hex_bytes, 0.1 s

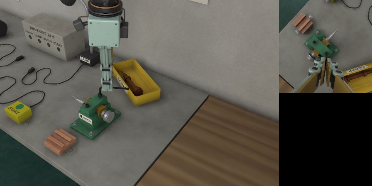R -96 541 722, -4 100 0, 0 0 100, 4. Camera 1482, 1 62 78, 100 -1 0

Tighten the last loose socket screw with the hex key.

8107F47FE7FE7CB866FFF
